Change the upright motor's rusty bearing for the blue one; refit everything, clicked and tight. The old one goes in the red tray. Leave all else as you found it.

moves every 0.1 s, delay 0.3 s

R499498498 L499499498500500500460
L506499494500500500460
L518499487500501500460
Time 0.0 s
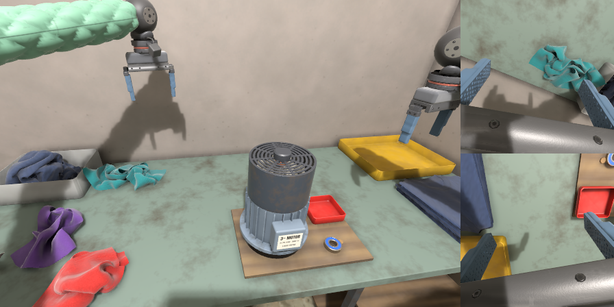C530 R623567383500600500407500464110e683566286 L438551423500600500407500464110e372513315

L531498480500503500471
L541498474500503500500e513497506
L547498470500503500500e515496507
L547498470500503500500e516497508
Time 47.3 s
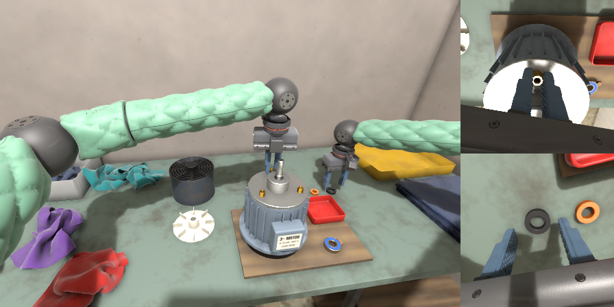C530 R595634418500600500401500485052e667543319 L527593381500600500599500514012e408548337

L499498499500444501500
L499498499500444500500
L499498499500444500500e506497501
L499498499500444500500
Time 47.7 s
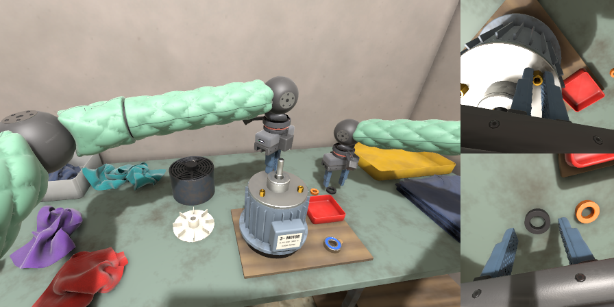C530 R595634418500600500401500485052e667543319 L527593381500600500557500582012e408546337

L499498499500445500500
L499498499500444501500e507496501
L499498499500444500500
L499498499500444500500e507494501
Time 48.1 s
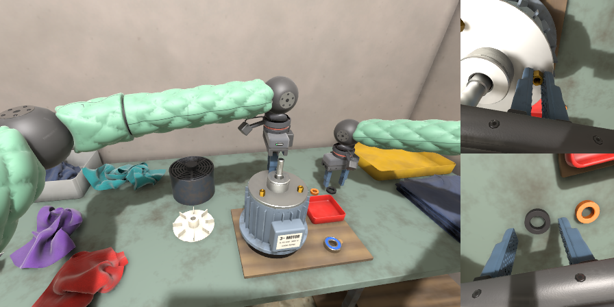C530 R595634418500600500401500485052e667543319 L527592382500600500478500598012e408544337

L499498499500444500500
L499498498500445500500
L499498498500444500500e507495501
L499498498500444500500
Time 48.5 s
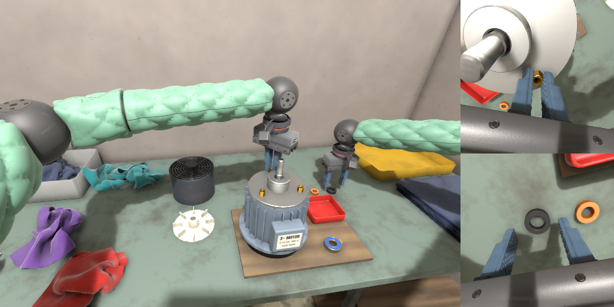C530 R595634418500600500401500485052e667543319 L527593382500600500414500550012e408541337

L499498498500443500500e508493501
L499498499500444500500
L499498499500445500500e508494501
L499498499500444500500
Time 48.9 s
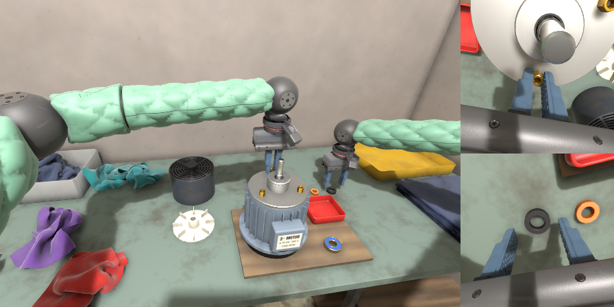C530 R595634418500600500401500485052e667543319 L527593381500600500405500470012e408537336

L500498499500448500500e507493500
L500498499500456500510
L500498499500473500509
L499498499500489500500
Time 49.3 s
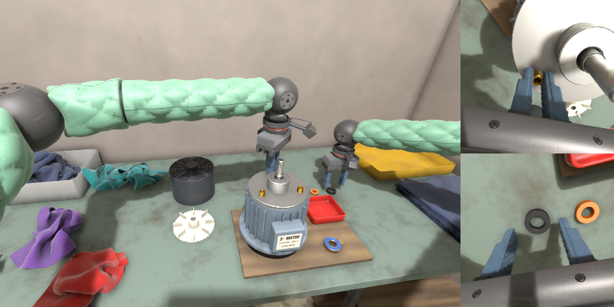C530 R595634418500600500401500485052e667543319 L527593382500600500455500411012e409533335

hold
hold
hold
hold
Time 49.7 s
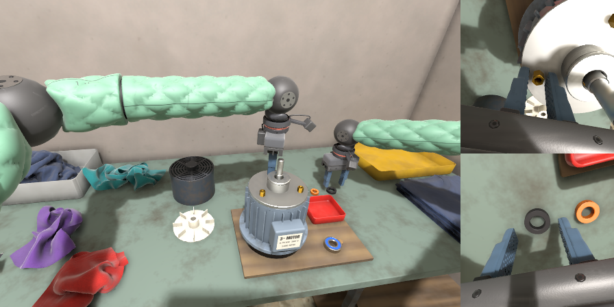C530 R595634418500600500401500485052e667543319 L527592382500600500478500403021e409531335

L500499498
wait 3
L499498498500523500500
L499498498500546500500e506513504
L499499499500555500500
L500498499500555500500e507513504
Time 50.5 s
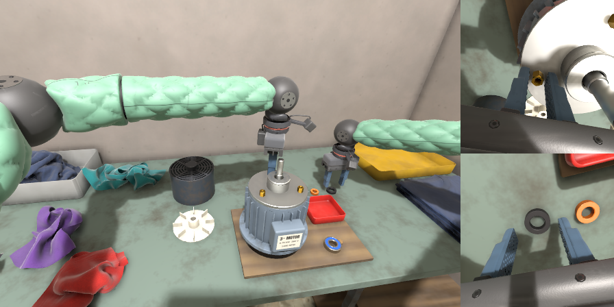C530 R595634418500600500401500485052e667543319 L527592381500600500466500406021e409532335

L500498498500556500500
L500498498500556500500
L499499498500556500500e505513503
L499499499500556500500
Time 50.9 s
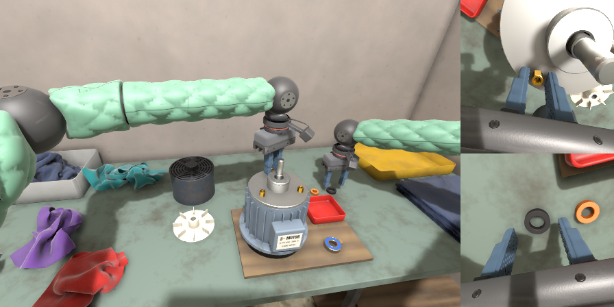C530 R595634418500600500401500485052e667543319 L527592381500600500408500460021e409536336

L499498499500557500500e506511503
L499498498500555500500
L500498498500555500500e507511503
L500499499500556500500
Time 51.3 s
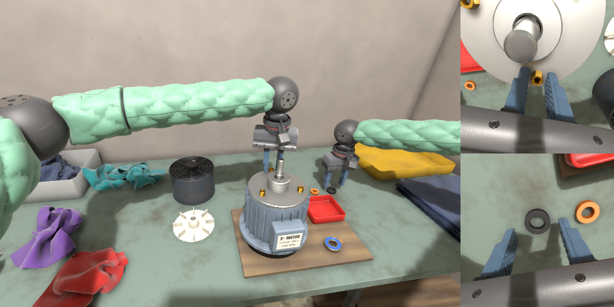C530 R595634418500600500401500485052e667543319 L527593381500600500409500542021e409540336

L500498499500555500500e506508502
L499499499500556500500
L499499498500557500500
L499499498500557500500e505509502
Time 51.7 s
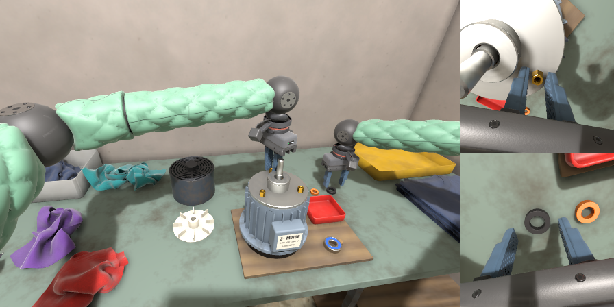C530 R595634418500600500401500485052e667543319 L527592381500600500458500591021e409543337

L499498498500556500500
L499498499500555500500
L500498499500556500500e506509502
L500498499500556500500
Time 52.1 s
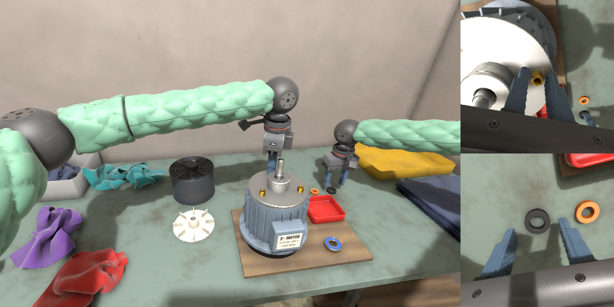C530 R595634418500600500401500485052e667543319 L527593381500600500547500588021e409546337

L499498498500557500500e504506501
L499499498500556499500
L499498499500555499500e506507502
L500499499500556500500
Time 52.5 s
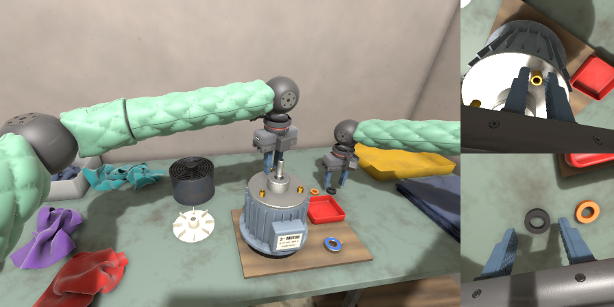C530 R595634418500600500401500485052e667543319 L527593381499600500594501534021e409548337

L500499498501550500500
L500499498500541500500e507506502
L499498499500524500500
hold
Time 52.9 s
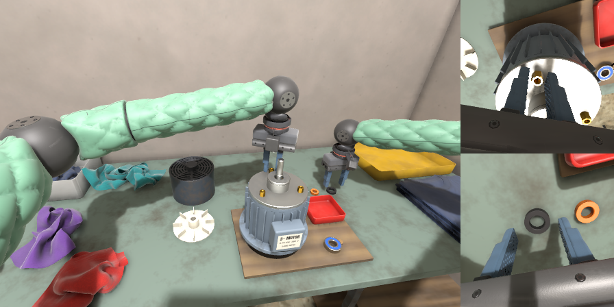C530 R595634418500600500401500485052e667543319 L527593381500600500586500449021e409550338

hold
L499498498500500500479
hold
hold
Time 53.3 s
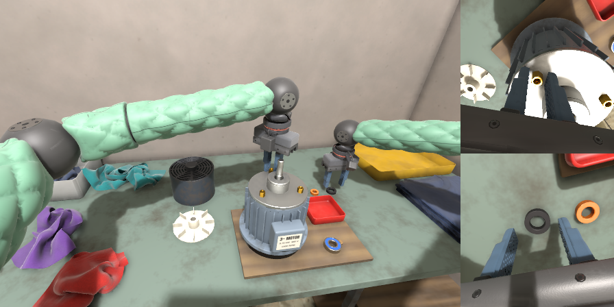C530 R595634418500600500401500485052e667543319 L527593381500600500573500432021e409550338

hold
hold
hold
hold
hold
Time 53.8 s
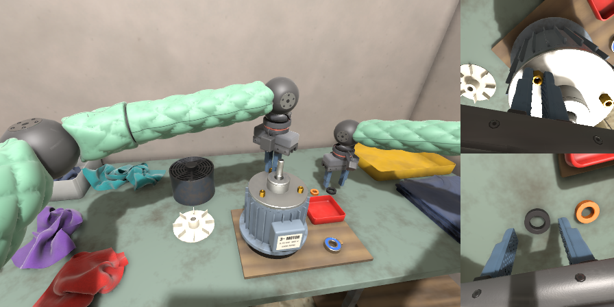C530 R595634418500600500401500485052e667543319 L527593381500600500573500432012e409550338

L500498499500477500500
L500498499500454500500e506498501
L499498499501444500500
L499498499501443500500
L499498499500444500500e505498501
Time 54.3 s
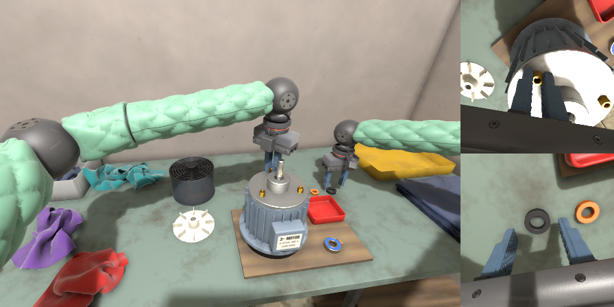C530 R595634418500600500401500485052e667544319 L527593381500600500586500449012e409550338

L499498499500445500500
L499498499501443500500
L499498499500445500500e505499501
L499498499500444500500
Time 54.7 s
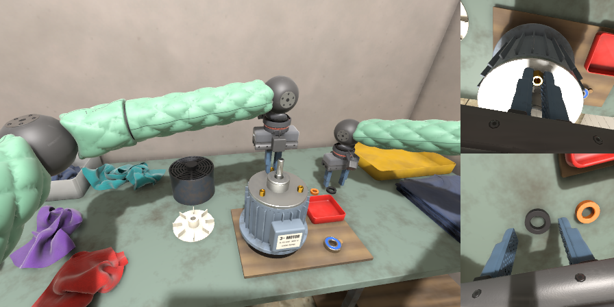C530 R595634418500600500401500485052e667543319 L527593381500600500596500529012e408547337

L499498499501444501500
L499498499500445500500e506497501
L499498499500445500500
L499498499500444500500
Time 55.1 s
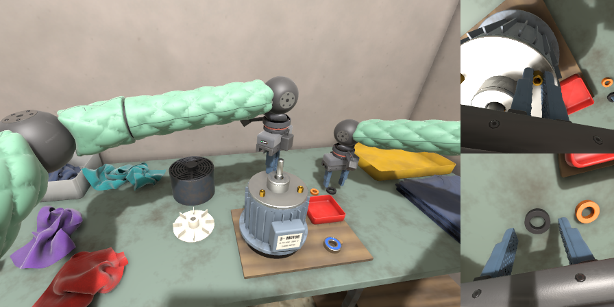C530 R595634418500600500401500485052e667543319 L527593381500600500544500590012e408546337

L499498499500444500500e506496501
L499498498500445501500
L499498498500444501500
L499498498500445500500e507495501
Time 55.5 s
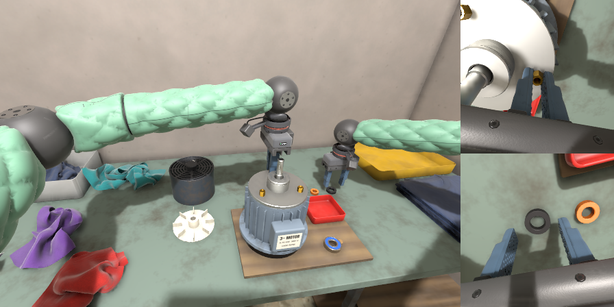C530 R595634418500600500401500485052e667543319 L527592382500600500473500596012e408544337

L499498498500444500500
L499498498500445500500
L499498498500444500500e507495501
L499498498500443500500
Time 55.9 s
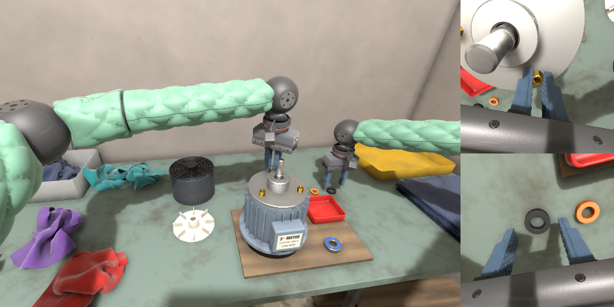C530 R595634418500600500401500485052e667543319 L527592381500600500407500537012e408540336

L499498498500445500500e508493501
L499498498500444500500
L500498498500444500500
L500498499500448500500e508493500
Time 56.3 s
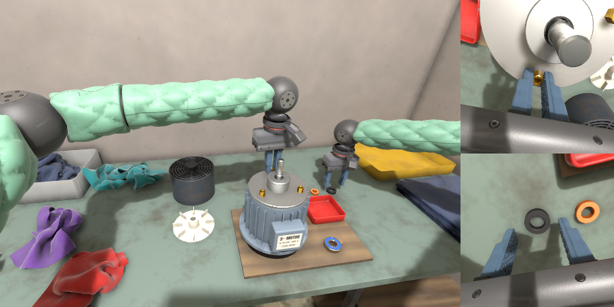C530 R595634418500600500401500485052e667543319 L527592381500600500409500458012e408536336

L500498499500455500510
L499498499500472500509
L499498499500489500500
hold
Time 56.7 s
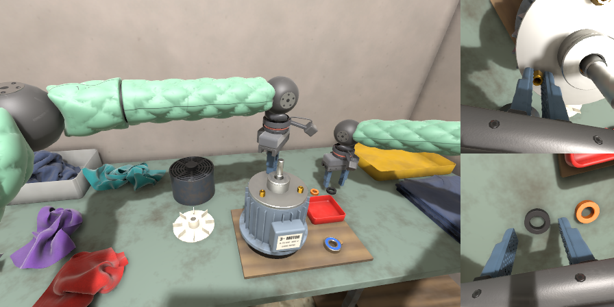C530 R595634418500600500401500485052e667543319 L527592381500600500458500409012e409533335

hold
hold
L500498498500523500500
L500498498500546500500e506513504
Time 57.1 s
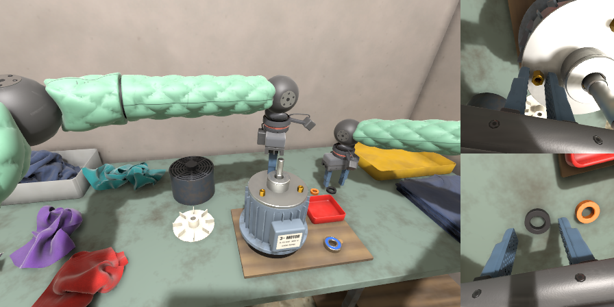C530 R595634418500600500401500485052e667543319 L527592382500600500482500402021e409531335

L500499498500555500500
L499498499500556500500
L499499499500555500500e506515504
L499499498500555500500
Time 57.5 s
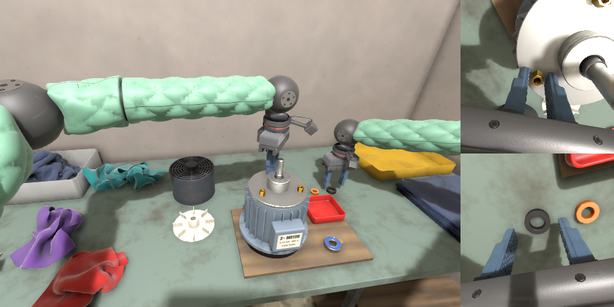C530 R595634418500600500401500485052e667543319 L527592381500600500435500424021e409534336

L500498498500556500500e506511503
L500498498500557500500
L499498499500556500500e506511503
L499499498500556500500
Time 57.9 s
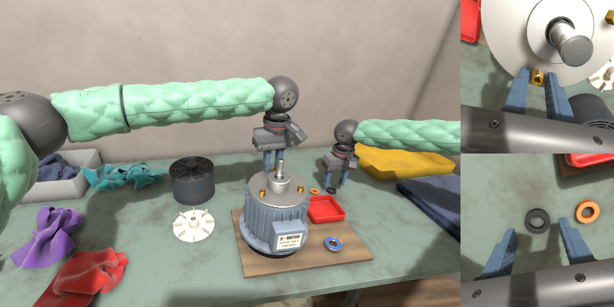C530 R595634418500600500401500485052e667543319 L527592381500600500400500496021e409539336

L499499499500556500500e507510503
L500499498500557500500
L500498499500557500500
L499498498500556500500e505509502
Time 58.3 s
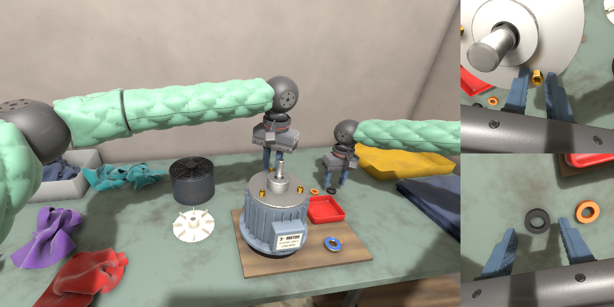C530 R595634418500600500401500485052e667543319 L527592381500600500429500570021e408542337

L499499498500557500500
L499498499500556500500
L500499499500555500500e506509502
L499498499500556500500
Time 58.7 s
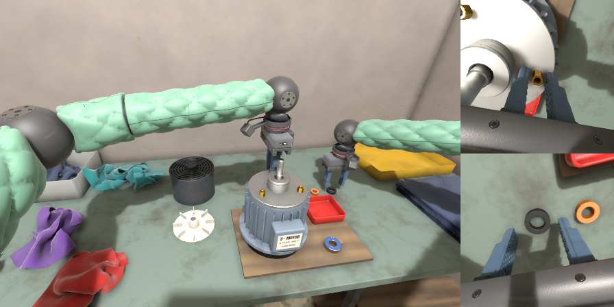C530 R595634418500600500401500485052e667543319 L527592381500600500505500600021e409545337

L499498498500556500500e506507502
L499498498500556500500
L500499498500556499500e506508502
L500499499500556499500
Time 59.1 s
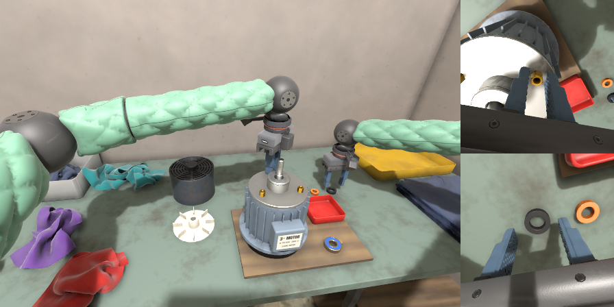C530 R595634418500600500401500485052e667543319 L527592381500600500569501572021e409547337

L499498499501556500500e507505502
L499498498501554500500
L499498498500549500500
L499499499500542500500e507505502
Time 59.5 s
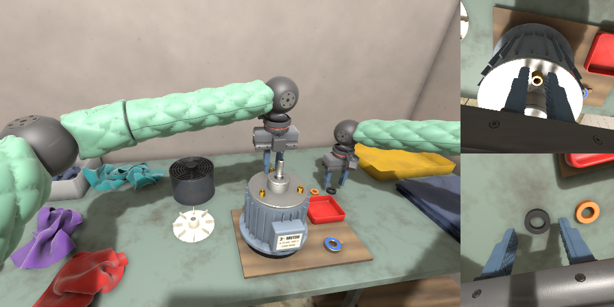C530 R595634418500600500401500485052e667543319 L527592381500600500600500498021e409549337

L500499499500524500500
hold
hold
L499498499500500500479
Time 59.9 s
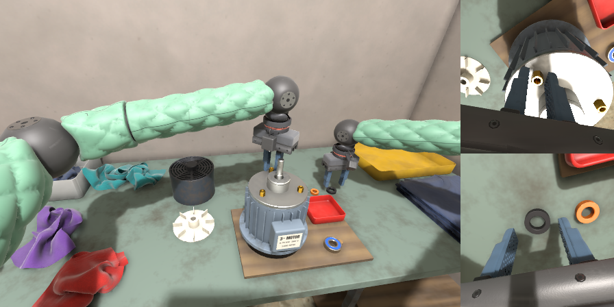C530 R595634418500600500401500485052e667543319 L527592381500600500577500436021e409550337

hold
L499498498
hold
hold
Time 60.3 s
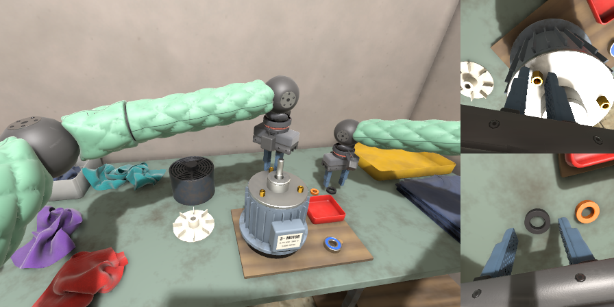C530 R595634418500600500401500485052e667543319 L527592381500600500576500435012e409550338

hold
L499498498500477500500
L499498498500454500500
L499498498500445500500e505499501
L499498498500444500500
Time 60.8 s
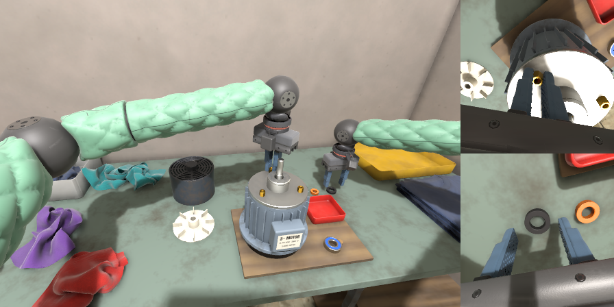C530 R595634418500600500401500485052e667543319 L527592381500600500584500445012e409550337

L499498498500444500500
L499498498500443500500e505499501
L500498498500443500500
L500498498500444500500e506497501
